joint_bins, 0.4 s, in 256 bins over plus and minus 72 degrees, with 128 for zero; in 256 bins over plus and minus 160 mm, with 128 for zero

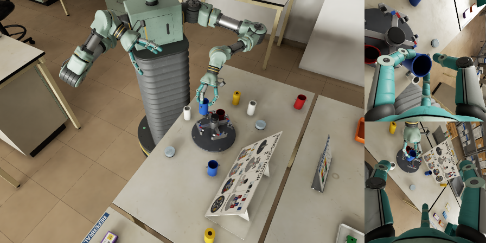R joints 81 43 -29 141 -124 113 -106, 385 -104 485, 48 61 -63, 87 -39 29, 142, tips 0 -82 147, 71 41 147, -71 41 147. L joints 74 52 -85 129 71 -63 -126, 488 106 222, 46 -49 -74, 50 -54 67, 46, tips 0 26 144, 31 -13 146, -30 -14 146. Torso joints 444. Base. Camera 1306 -245 1159, -61 17 -78, 32 94 -4

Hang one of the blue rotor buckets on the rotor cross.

128 128 128 128 128 128 128 255 128 128 128 128 128 128 128 128 128 122 126 127 125 122 132 124 56 128 128 128 128 128 128 128 128 128 128 128 128 128
